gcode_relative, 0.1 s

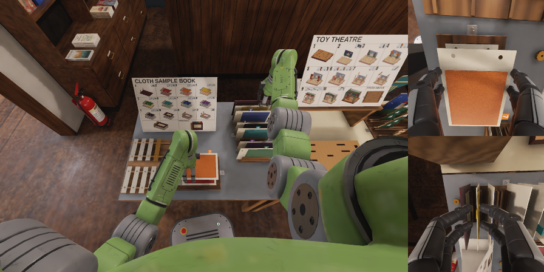R 631 -417 974, 8 -1 -100, -98 16 -8, 12, tips 18 -14 147, 18 14 147, -18 14 146, -18 -14 147. L 386 2 882, 3 -1 -100, 98 -17 3, 124, tips 18 70 148, 18 -70 148, -18 -70 147, -18 70 147. Base. Head -10 60. Camera 101 -14 1645, 49 -9 -87, -17 -98 0

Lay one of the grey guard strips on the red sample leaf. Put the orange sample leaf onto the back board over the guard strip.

T1 G91 G1 X0.0 Y0.0 Z0.0 A0.0 B0.0 C0.0 S11.2
T2 G91 G1 X0.0 Y0.0 Z0.0 A0.0 B0.0 C0.0 S109.1
